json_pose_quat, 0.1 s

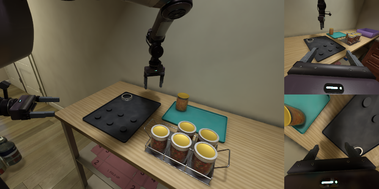R 429 -547 128, 0 0 -100, -9 100 0, 88. L 249 -63 155, 12 -98 -17, -99 -12 0, 100. Base. Camera -285 -307 476, 85 -20 -48, -22 -98 3
{"right": {"position": [0.429, -0.547, 0.128], "rotation": [0.000, -0.045, 0.999, 0.000], "gripper": 0.088}, "left": {"position": [0.249, -0.063, 0.155], "rotation": [0.426, 0.574, -0.508, 0.481], "gripper": 0.100}, "base": [0.000, 0.000, 0.000]}

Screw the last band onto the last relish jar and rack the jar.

{"right": {"position": [0.460, -0.495, 0.112], "rotation": [0.000, -0.062, 0.998, 0.000]}, "left": {"position": [0.249, -0.062, 0.155]}}
